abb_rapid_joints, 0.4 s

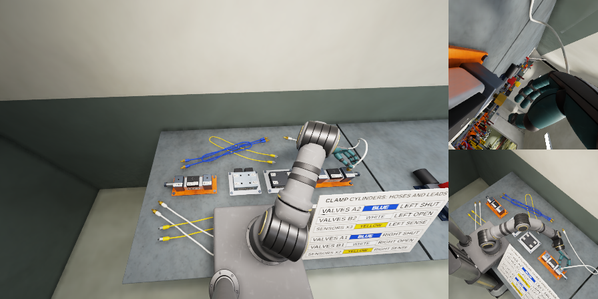R joints 28 54 -11 86 95 -68 -124, 322 -444 956, -86 -46 -23, 48 -88 -2, 19, tips 13 24 105, 20 55 105, 5 55 105. Torso joints 581. Base. Camera 13 154 1543, 59 -3 -81, -6 -100 0
MoveAbsJ [27.9,54.1,-10.5,86.4,95.1,-68.3,-123.9], vmax, fine, tool0;
g_MoveTo 18.6;
Set_thumb [12.5,23.7,104.6];
Set_index [19.9,54.8,105.5];
Set_middle [5.2,54.9,105.4];
Set_torso [580.5];
Set_base [0.0,0.0,0.0];

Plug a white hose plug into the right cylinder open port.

MoveAbsJ [27.8,61.4,-10.8,76.4,99.3,-76.8,-128.6], vmax, fine, tool0;
Set_thumb [12.3,23.6,104.9];
Set_middle [4.4,55.1,105.3];
Set_base [-0.1,-0.1,0.0];
